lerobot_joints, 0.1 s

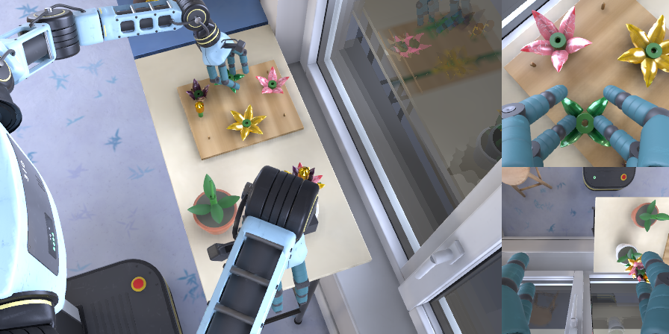R joints 138 45 -114 99 -56 97 139, 439 -201 456, 0 0 -100, 0 100 0, 112, tips 19 -66 131, 19 66 131, -19 66 131, -19 -66 131. L joints 30 48 -31 65 -104 62 -141, 562 381 54, 33 -32 -89, -70 -72 0, 36, tips 19 26 131, 19 -26 131, -19 -17 131, -19 17 131. Torso joints 784. Base. Camera 329 -411 1263, 14 40 -90, 95 -32 0
{"right_j1.pos": 138.1, "right_j2.pos": 45.0, "right_j3.pos": -114.0, "right_j4.pos": 98.6, "right_j5.pos": -56.2, "right_j6.pos": 97.3, "right_j7.pos": 138.7, "right_grip.pos": 100, "right_thumb_x.pos": 18.6, "right_thumb_y.pos": -65.9, "right_thumb_z.pos": 131.2, "right_index_x.pos": 18.6, "right_index_y.pos": 65.7, "right_index_z.pos": 131.2, "right_middle_x.pos": -18.6, "right_middle_y.pos": 65.7, "right_middle_z.pos": 131.2, "right_ring_x.pos": -18.6, "right_ring_y.pos": -65.7, "right_ring_z.pos": 131.2, "left_j1.pos": 30.0, "left_j2.pos": 47.8, "left_j3.pos": -31.4, "left_j4.pos": 65.3, "left_j5.pos": -104.4, "left_j6.pos": 61.9, "left_j7.pos": -140.7, "left_grip.pos": 32, "left_thumb_x.pos": 18.6, "left_thumb_y.pos": 25.8, "left_thumb_z.pos": 130.9, "left_index_x.pos": 18.6, "left_index_y.pos": -26.0, "left_index_z.pos": 131.1, "left_middle_x.pos": -18.6, "left_middle_y.pos": -17.0, "left_middle_z.pos": 130.5, "left_ring_x.pos": -18.6, "left_ring_y.pos": 16.5, "left_ring_z.pos": 130.5, "t1.pos": 784.3, "forward.pos": 0.0, "left.pos": 0.0, "turn_left.pos": 0.0}

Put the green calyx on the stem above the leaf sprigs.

{"right_j1.pos": 138.2, "right_j2.pos": 45.0, "right_j3.pos": -114.0, "right_j4.pos": 98.7, "right_j5.pos": -56.2, "right_j6.pos": 97.4, "right_j7.pos": 138.7, "right_grip.pos": 100, "right_thumb_x.pos": 18.6, "right_thumb_y.pos": -65.8, "right_thumb_z.pos": 131.2, "right_index_x.pos": 18.6, "right_index_y.pos": 65.7, "right_index_z.pos": 131.2, "right_middle_x.pos": -18.6, "right_middle_y.pos": 65.7, "right_middle_z.pos": 131.2, "right_ring_x.pos": -18.6, "right_ring_y.pos": -65.7, "right_ring_z.pos": 131.2, "left_j1.pos": 26.4, "left_j2.pos": 53.1, "left_j3.pos": -29.9, "left_j4.pos": 81.4, "left_j5.pos": -106.2, "left_j6.pos": 64.7, "left_j7.pos": -128.2, "left_grip.pos": 32, "left_thumb_x.pos": 18.6, "left_thumb_y.pos": 25.7, "left_thumb_z.pos": 131.1, "left_index_x.pos": 18.6, "left_index_y.pos": -26.2, "left_index_z.pos": 130.6, "left_middle_x.pos": -18.6, "left_middle_y.pos": -6.3, "left_middle_z.pos": 126.5, "left_ring_x.pos": -18.6, "left_ring_y.pos": 5.3, "left_ring_z.pos": 126.4, "t1.pos": 784.1, "forward.pos": -0.1, "left.pos": 0.0, "turn_left.pos": 0.0}
